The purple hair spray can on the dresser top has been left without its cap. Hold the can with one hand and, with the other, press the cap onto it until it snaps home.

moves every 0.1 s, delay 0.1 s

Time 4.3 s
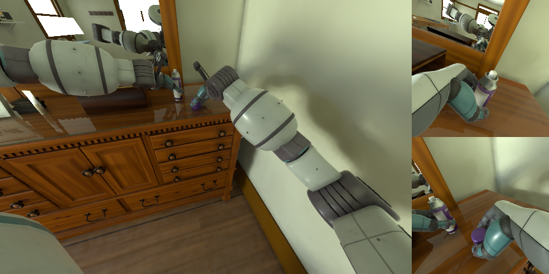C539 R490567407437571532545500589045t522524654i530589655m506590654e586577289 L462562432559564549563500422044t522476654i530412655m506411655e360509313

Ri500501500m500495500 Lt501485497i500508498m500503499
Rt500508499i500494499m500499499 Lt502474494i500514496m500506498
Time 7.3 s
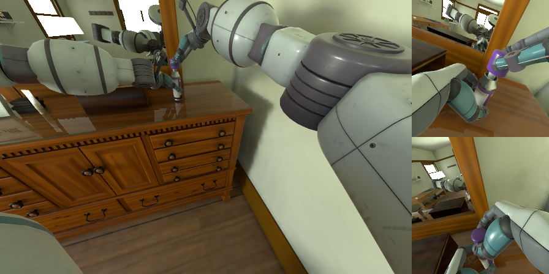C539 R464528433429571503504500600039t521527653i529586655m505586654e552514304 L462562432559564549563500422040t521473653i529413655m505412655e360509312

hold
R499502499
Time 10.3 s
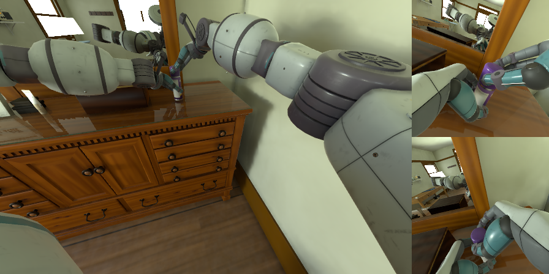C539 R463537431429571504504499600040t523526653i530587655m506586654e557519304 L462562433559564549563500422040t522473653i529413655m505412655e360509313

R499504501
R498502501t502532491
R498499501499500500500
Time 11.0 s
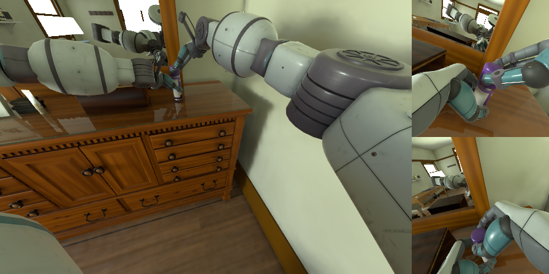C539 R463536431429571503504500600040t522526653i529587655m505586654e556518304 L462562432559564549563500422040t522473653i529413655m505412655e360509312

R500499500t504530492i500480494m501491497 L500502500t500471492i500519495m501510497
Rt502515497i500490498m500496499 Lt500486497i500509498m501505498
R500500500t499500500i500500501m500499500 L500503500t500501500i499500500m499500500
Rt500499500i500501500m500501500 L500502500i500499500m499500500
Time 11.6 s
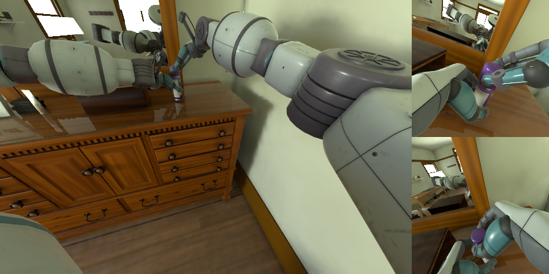C539 R463536431429571503504500600044t522523654i530588655m505588655e556518304 L462562432559564549563500422043t523475653i529411655m505411655e360509312

R501499500i500501500m500502500 L499500499t500501500i500499500m500498500
R502500500t500496500i500506500m500505500 Lt500505500i500494500m500495500
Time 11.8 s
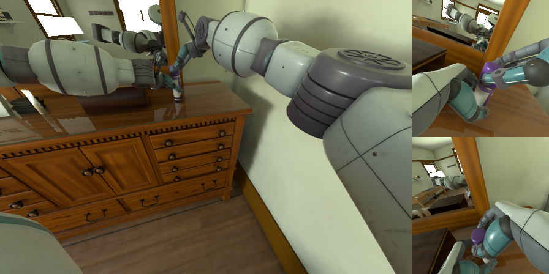C539 R462536431429571503504500600045t522523654i530589655m505588655e556518304 L462562432559564549563500422045t522475653i529411655m506410655e360509312

R503499500t500493499i500508499m500508500 L498499499t499508500i500490500m500491500
R506497500t499491499i500510499m500510500 L496496497t499510500i500489500m500490500
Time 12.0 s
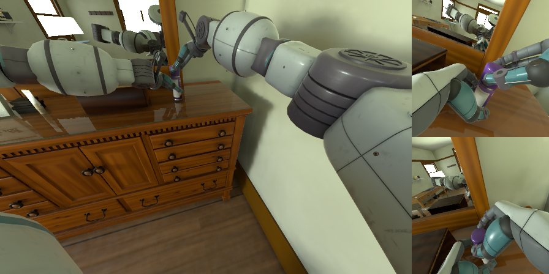C539 R463536431429571503504500600053t522520653i530594655m505593655e557518304 L461562432559564549563500422054t522479653i530405655m505405655e359510312

R509494499t500491500i500510500m500511500 L493492495t499510500i500490500m500490500
R514489498t500491500i500510500m501511500 L490485492t500510500i500490500m500490500
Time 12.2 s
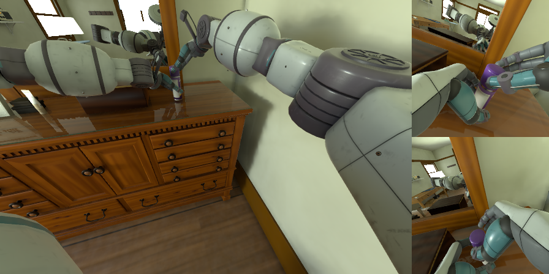C539 R465535431429571503504500600065t521514653i530600655m505600655e558518304 L460560431559564549563500422067t521486653i530399655m505398655e357511310

R518483498t500492500i500509500m501509500e511490497 L488480490t500508500i500492500m500492500
R524475499e512481495 L485472487
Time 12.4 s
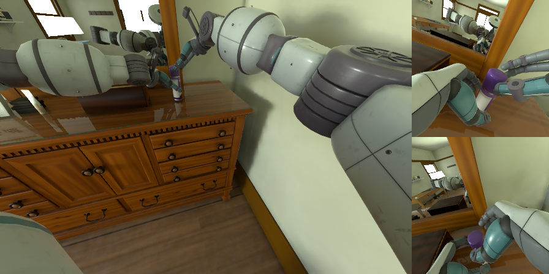C539 R468532431429571503504500600074t522510653i530605655m506605655e559517303 L458557429559564549563500422076t521490653i530394655m505394655e356513309

R527470499 L483465486
R527467498e511480493 L483461487
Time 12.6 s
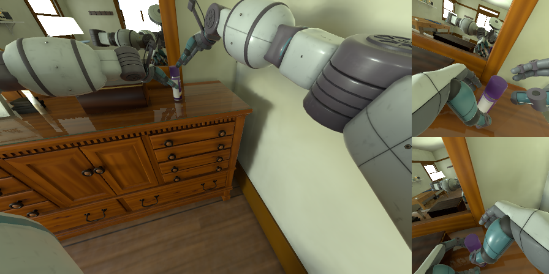C539 R473527431429571503504500600081t521507653i530609655m506608655e562514302 L455552427559564549563500423082t521493653i530391655m505391655e352518306

R524471498e508484494 L486465490
R518475499 L490472493
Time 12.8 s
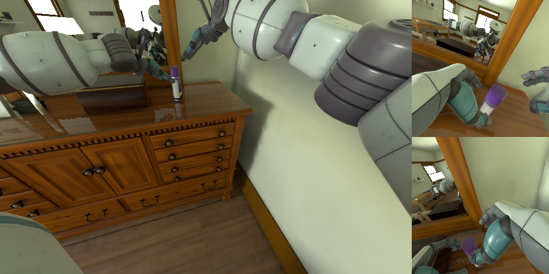C539 R479518430429571503504500600082t521507653i530609655m506609655e565508301 L451541423559564548563500423082t521493653i530391655m505391655e349524302

R513483500 L494480496
R506492500 L497490498
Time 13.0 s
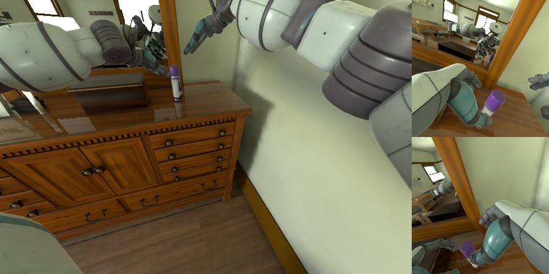C539 R482514430429571503504500600082t521507653i530609655m506609655e565506300 L449536422559564548563500422082t521493653i530391655m505391655e348526301

hold
hold
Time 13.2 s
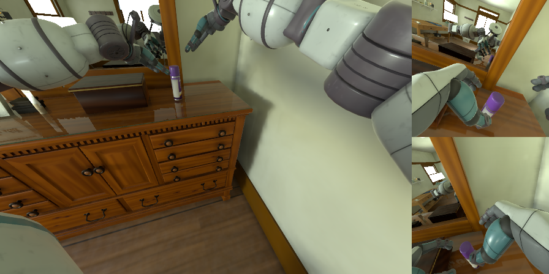C539 R483514430429571503504500600082t521507653i530609655m506609655e565506300 L449535422559564548563500422082t521493653i530391655m505391655e348526301

hold
R500500500 L500500500
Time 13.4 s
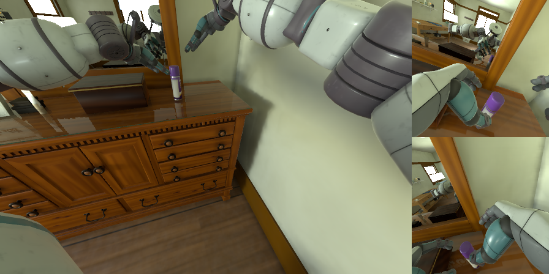C539 R483514430429571503504500600082t521507653i530609655m506609655e565506300 L449536422559564548563500422082t521493653i530391655m505391655e348526301

hold
hold
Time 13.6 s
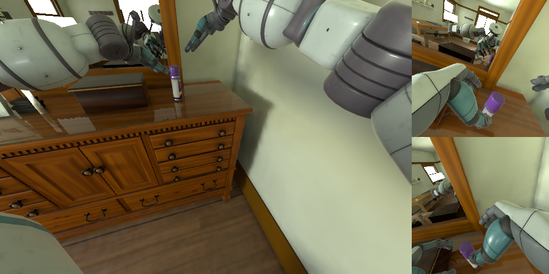C539 R483514430429571503504500600082t521507653i530609655m506609655e565506300 L449535422559564548563500422082t521493653i530391655m505391655e348526301

hold
hold
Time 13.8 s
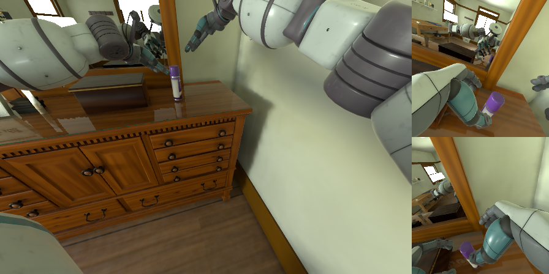C539 R483514430429571503504500600082t521507653i530609655m506609655e565506300 L449535422559564548563500422082t521493653i530391655m505391655e348526301

hold
hold
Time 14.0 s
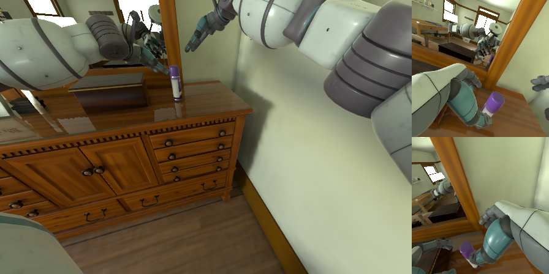C539 R483514430429571503504500600082t521507653i530609655m506609655e565506300 L449535422559564548563500422082t521493653i530391655m505391655e348526301

done
